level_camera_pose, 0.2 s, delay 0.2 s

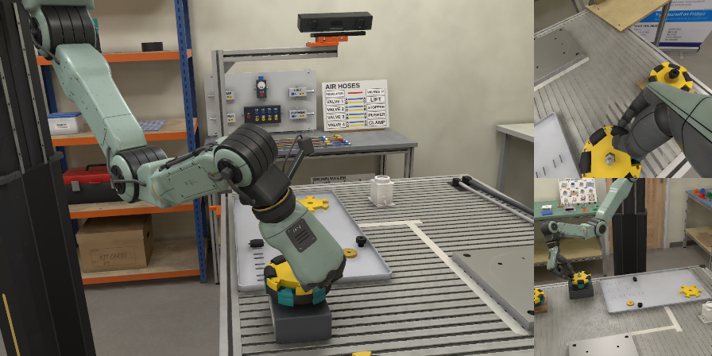R 72 377 669, 8 75 66, 59 49 -63, 7, tips 19 37 149, 21 72 150, 9 54 76, -14 51 67. Base. Camera 517, -1 30 95, 100 4 0
R518594417508575566559549437007t500500500i500500500m500500500r500500500 B500500500

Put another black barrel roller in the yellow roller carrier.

R518595418508576565559549436000t501512497i502489497m500499501r500499501
